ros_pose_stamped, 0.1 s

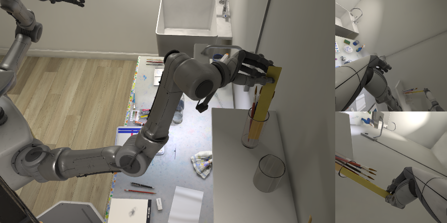R 662 -676 313, 66 -72 -22, 73 69 -6, 0, tips 17 39 134, 26 54 135, 7 54 134, -12 52 131. L 484 107 276, 4 -100 2, -94 -3 34, 104, tips 9 10 133, 25 -112 135, 7 -113 135, -11 -113 131. Camera 52 -975 894, 42 50 -76, 76 -65 -1
right_pose: {position: {x: 0.6619, y: -0.6764, z: 0.3127}, orientation: {x: 0.293, y: 0.725, z: -0.266, w: 0.563}}
right_gripper: {position: 0.0000}
right_thumb: {thumb_x: 0.0167, thumb_y: 0.0391, thumb_z: 0.1340}
right_index: {index_x: 0.0256, index_y: 0.0538, index_z: 0.1355}
right_middle: {middle_x: 0.0066, middle_y: 0.0538, middle_z: 0.1343}
right_ring: {ring_x: -0.0115, ring_y: 0.0522, ring_z: 0.1313}
left_pose: {position: {x: 0.4837, y: 0.1073, z: 0.2764}, orientation: {x: 0.580, y: -0.391, z: 0.422, w: 0.577}}
left_gripper: {position: 0.1037}
left_thumb: {thumb_x: 0.0088, thumb_y: 0.0099, thumb_z: 0.1331}
left_index: {index_x: 0.0249, index_y: -0.1125, index_z: 0.1348}
left_middle: {middle_x: 0.0065, middle_y: -0.1125, middle_z: 0.1353}
left_ring: {ring_x: -0.0114, ring_y: -0.1132, ring_z: 0.1313}

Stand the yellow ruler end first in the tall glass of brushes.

right_pose: {position: {x: 0.6577, y: -0.6794, z: 0.2941}, orientation: {x: 0.295, y: 0.725, z: -0.262, w: 0.565}}
right_thumb: {thumb_x: 0.0147, thumb_y: 0.0521, thumb_z: 0.1300}
right_index: {index_x: 0.0226, index_y: 0.0459, index_z: 0.1323}
right_middle: {middle_x: 0.0064, middle_y: 0.0524, middle_z: 0.1333}
right_ring: {ring_x: -0.0112, ring_y: 0.0499, ring_z: 0.1304}
left_pose: {position: {x: 0.4827, y: 0.1066, z: 0.2768}, orientation: {x: 0.579, y: -0.391, z: 0.423, w: 0.577}}
